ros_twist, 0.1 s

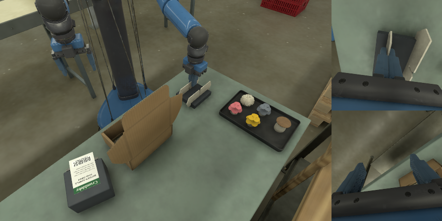R 464 -156 1021, 0 0 -100, 0 100 0, 94. L 506 293 868, 0 0 -100, 87 49 0, 5. Base. Camera 1118 -2 1476, -62 17 -77, 28 96 -2

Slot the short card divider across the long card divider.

right_twist: {linear: {x: 0.000, y: 0.000, z: 0.000}, angular: {x: 0.00, y: 0.00, z: 0.00}}
right_gripper: {position: 0.094}
left_twist: {linear: {x: 0.000, y: 0.000, z: 0.000}, angular: {x: 0.00, y: 0.00, z: 0.00}}
left_gripper: {position: 0.002}
cmd_vel: {linear: {x: 0.000, y: 0.000}, angular: {z: 0.00}}
